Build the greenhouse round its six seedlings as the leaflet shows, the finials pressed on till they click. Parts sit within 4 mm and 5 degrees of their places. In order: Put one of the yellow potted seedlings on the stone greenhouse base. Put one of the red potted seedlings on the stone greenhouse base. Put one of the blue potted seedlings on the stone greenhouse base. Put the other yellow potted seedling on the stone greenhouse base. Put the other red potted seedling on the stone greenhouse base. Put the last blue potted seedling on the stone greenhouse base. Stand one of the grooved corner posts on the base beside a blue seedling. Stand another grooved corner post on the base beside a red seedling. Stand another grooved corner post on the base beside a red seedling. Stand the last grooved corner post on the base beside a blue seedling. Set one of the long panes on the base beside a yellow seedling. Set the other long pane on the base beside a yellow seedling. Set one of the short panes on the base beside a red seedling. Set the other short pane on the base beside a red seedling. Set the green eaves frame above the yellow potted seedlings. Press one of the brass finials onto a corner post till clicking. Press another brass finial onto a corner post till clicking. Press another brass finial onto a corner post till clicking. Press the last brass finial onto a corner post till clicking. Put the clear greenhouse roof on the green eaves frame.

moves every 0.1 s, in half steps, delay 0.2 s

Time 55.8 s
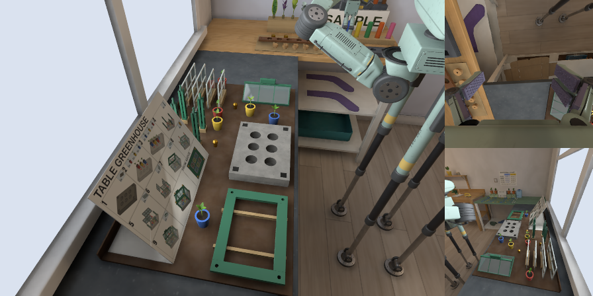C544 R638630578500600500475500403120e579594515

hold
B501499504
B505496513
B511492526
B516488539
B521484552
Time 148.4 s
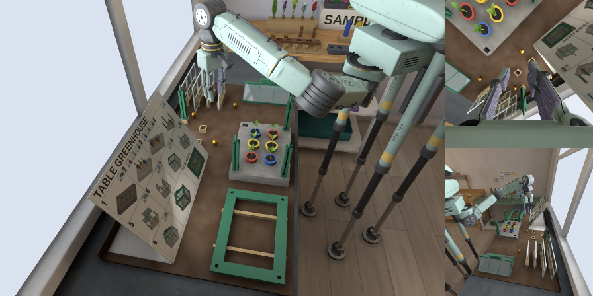C544 R490625451500600500419500441036e560597401

R457498568499538502500
R453498566502538501500
R452500563502536501500
R448502563499538502500e459498571
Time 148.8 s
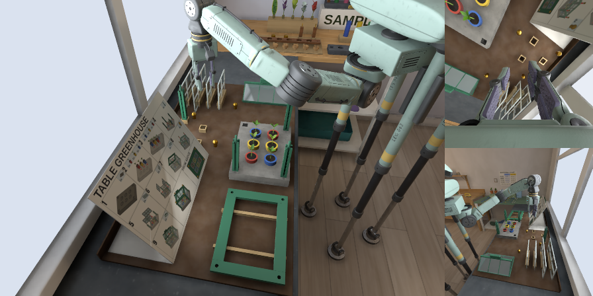C544 R482624466501600499406500466036e549598414

R444504558499538502500e463496578
R440506552501538503500
R434514546501538503500
R435522536499534502500
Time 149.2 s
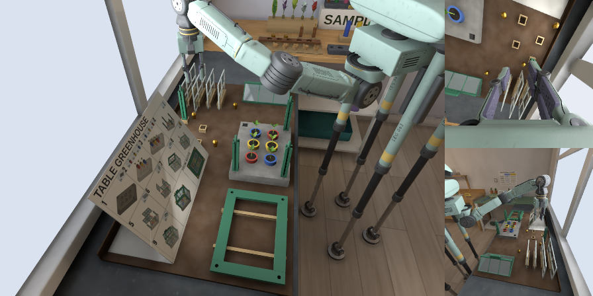C544 R472624477501600500401501489036e540598429

R444532524499528502500
R459534512501518503500
R476530503501510503500
R492520498
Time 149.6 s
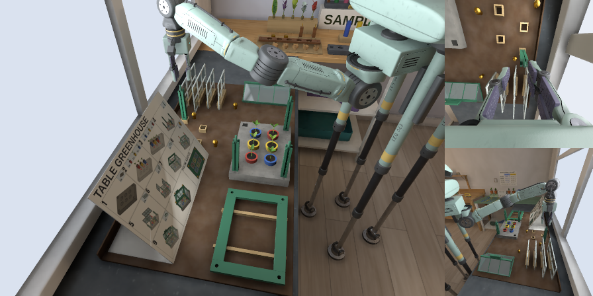C544 R458630486501600500401501516036e533601446

R498508499
hold
hold
hold
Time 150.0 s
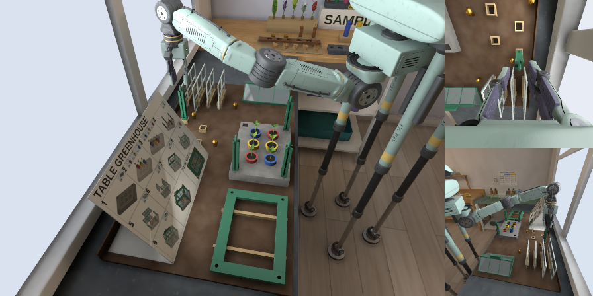C544 R457633486500600500402500519036e532603447

R498508499500500500504
R498516499
R500532500
R500544500500502500500e498516478
R500552500
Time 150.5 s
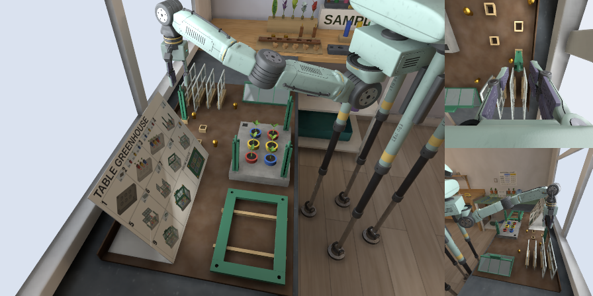C544 R456635486500600500402500519039e532604447

R500554500
R500548500
R499538497
R500528500
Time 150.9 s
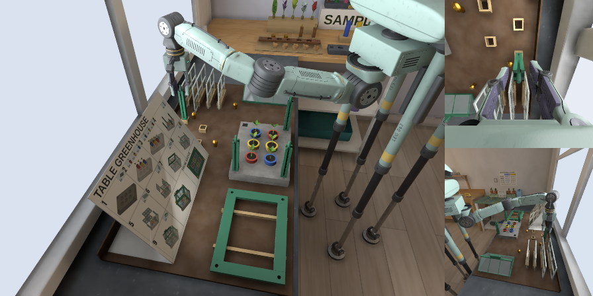C544 R456647486500600500402500520039e531609442

R500520500
hold
hold
hold
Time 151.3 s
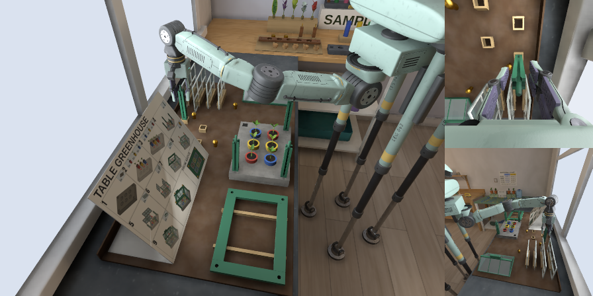C544 R456652486500600500402500520040e531613440

R500500500500500500460
hold
hold
hold
hold
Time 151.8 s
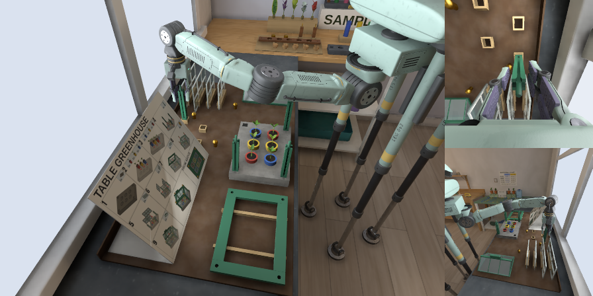C544 R456652486500600500402500520036e531613440

hold
hold
hold
R500498500
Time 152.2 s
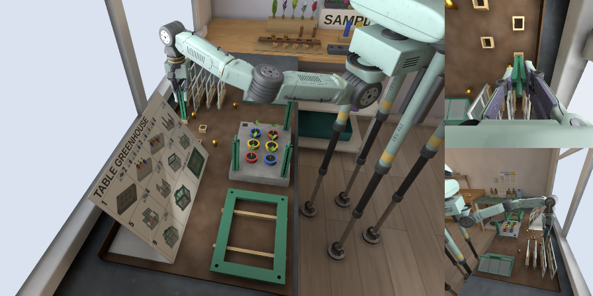C544 R456652486500600500402500520020e531613440

R500492500
R500482500
R500464500
R500448500e504468518
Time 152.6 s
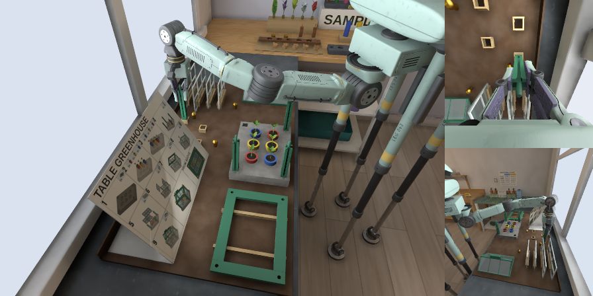C544 R456651486500600500402500520019e531613440

R502440501
R502444501
R500458500
R499474502
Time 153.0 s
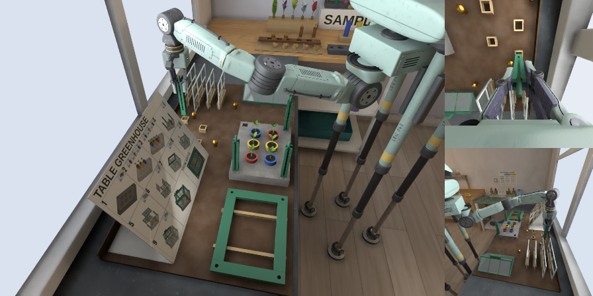C544 R456640486500600500402500520019e532607443

R499488502
R500496500
hold
hold
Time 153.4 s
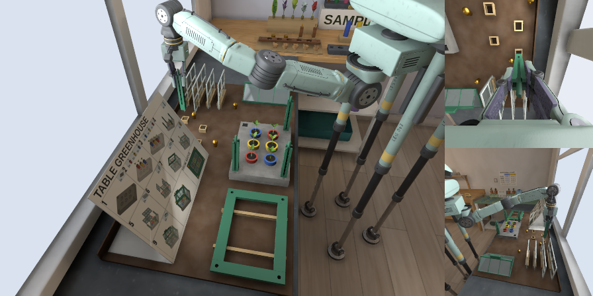C544 R456635486500600500402500520019e532604446

R503490499
R508478498
R529468493
R551466485e520480445
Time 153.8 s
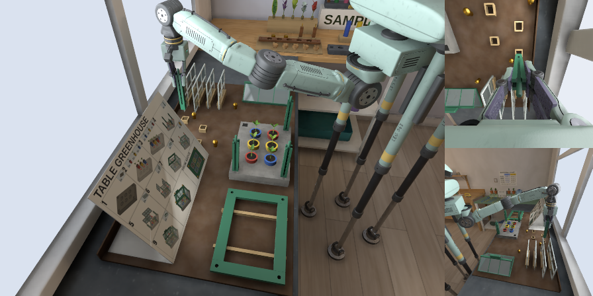C544 R457634486500600500402500520019e532604446

R577472476e532484415
R599482472e542492397
R607496469e545502399
R613504468e549506404
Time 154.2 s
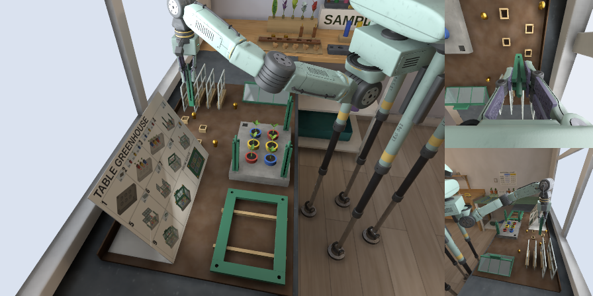C544 R466629483499600499402499520019e536600435

R613508468e559492411
R612510469e569478419
R609510470500498496500e568486428
R609512470e563500434
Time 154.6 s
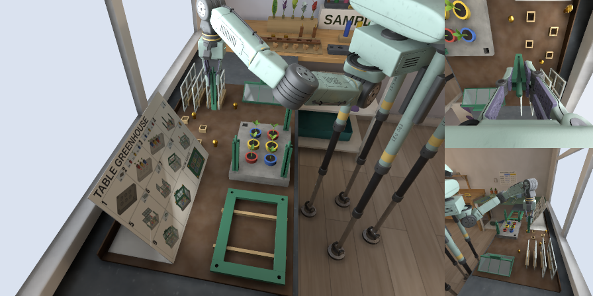C544 R492629475498600500402499520019e547600414

R594510473e554506445
R578508478
R553506486
R533504490
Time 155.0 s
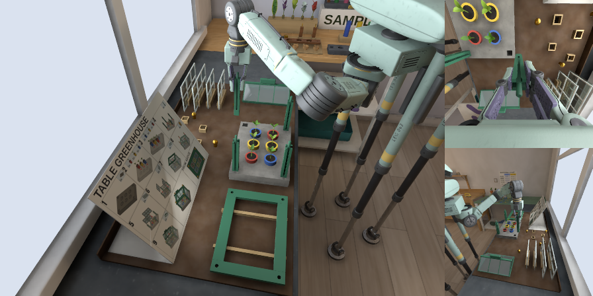C544 R513631469499600500402499519019e561599400

R515502497
hold
hold
hold
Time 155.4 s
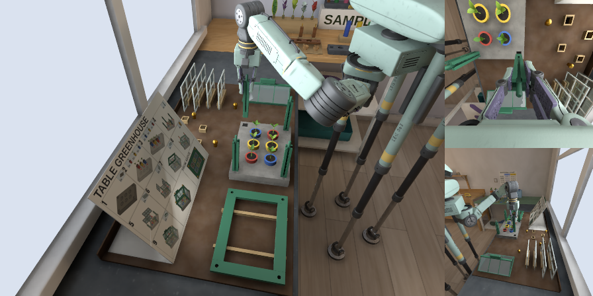C544 R519632467500600500402500519019e565600396

R500508500
R500518500501500503500
R501532498
R503540499e506514489
R500536500e505512491
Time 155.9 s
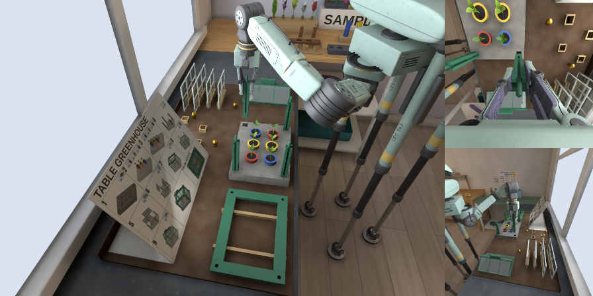C544 R519633468500600500402500519019e565601395

R500528500
R500520500
R500516500
R500514500
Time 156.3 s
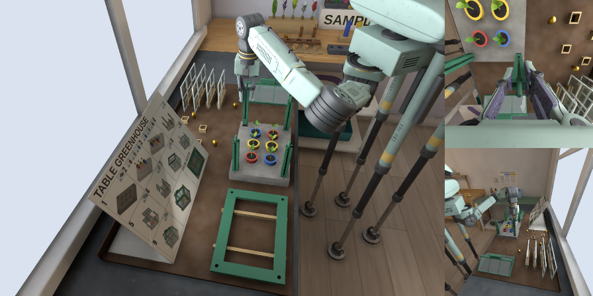C544 R519641467499600500402499519019e566604393

R500516500
R500524500
R500528500
R500526500
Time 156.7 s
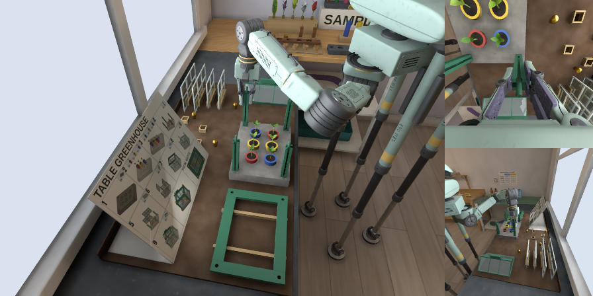C544 R519645467499600500402499519019e566606393

R500518500
hold
hold
R500502500499500502516
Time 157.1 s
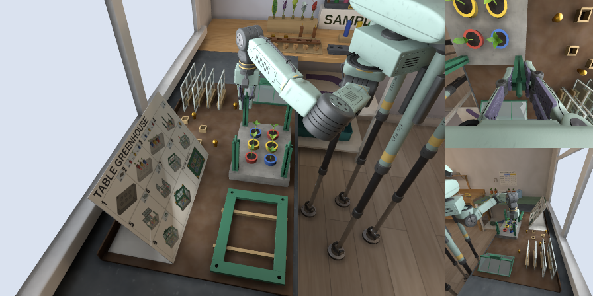C544 R519650467499600500402499519019e565609392

hold
hold
hold
hold
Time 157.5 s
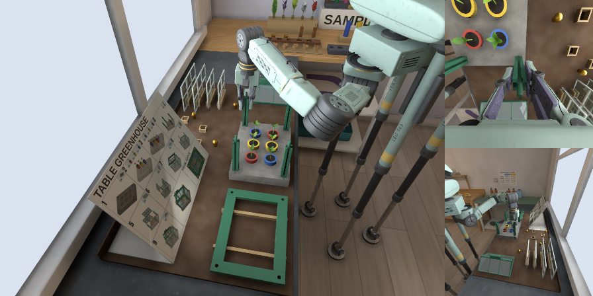C544 R519650467498600500402499519024e565609392

hold
R500498500
R500488500
R500476500e503484504
R500454500e503472506
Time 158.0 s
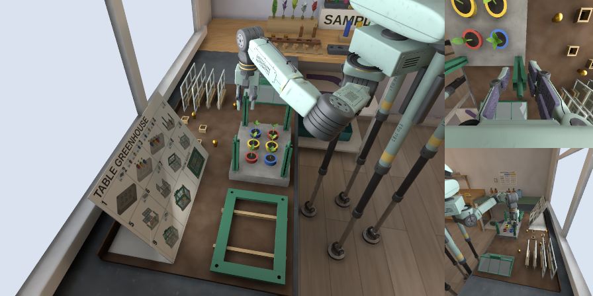C544 R519650467498600500402499519035e565609392

R502432501e503464511
R498414504e499458518
R493408510501500498500e493456526
R480424524503500499500e479462534
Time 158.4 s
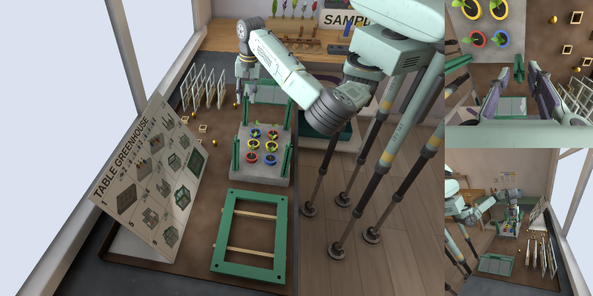C544 R519643467498600500402498519036e566604393

R466452538503500499500e466472543
R448488558505500498500e452486551
R436512572505500498500e441498559
R430526580507500499500e436508563
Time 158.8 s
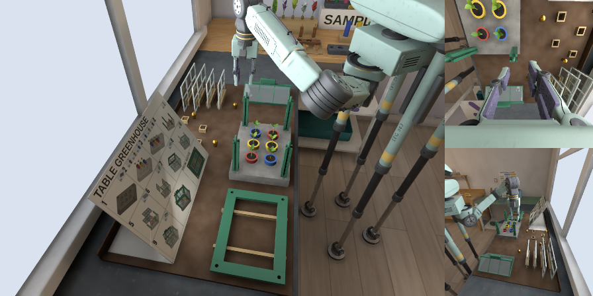C544 R515625472499600501402499519036e562596400

R425530585507500499500e435512570
R428532584507500499500e440518570
R426532583509500500500e442520573
R425530585509500500500e448522576
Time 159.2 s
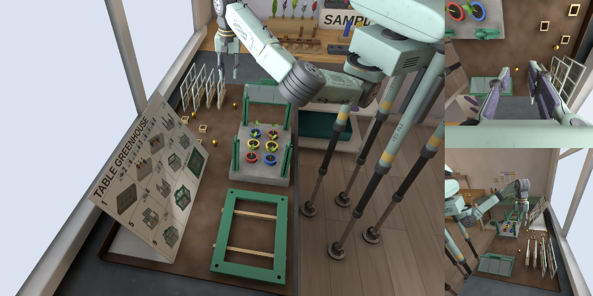C544 R501629488501600506402500519036e549597414

R425530585509500500500e451522583
R427532585507500499500e457520588
R430530580506500501500
R436526572506500501500
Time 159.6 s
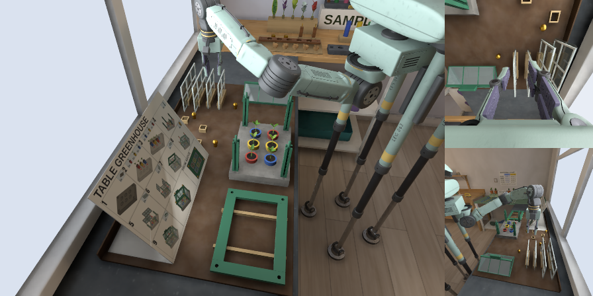C544 R486635506503599511402501519036e538601431

R447522560506498501500
R462518541
R475510525504500502500
hold
